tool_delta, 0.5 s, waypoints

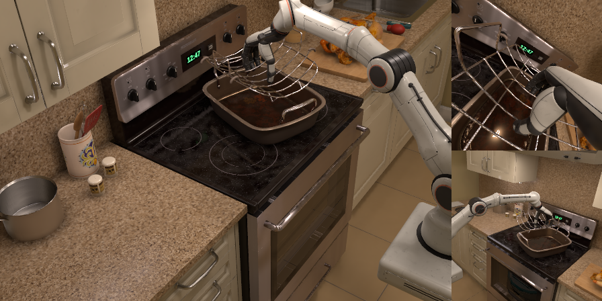R 72 924 1711, -1 100 0, -60 0 80, 89, tips 22 9 177, 30 120 178, 6 119 178, -17 118 173, -40 117 155. Camera 1126, -3 59 80, 100 5 0

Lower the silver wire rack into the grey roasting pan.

R464523516499500501485t500525498i500486499m500493499r500496499l501500500
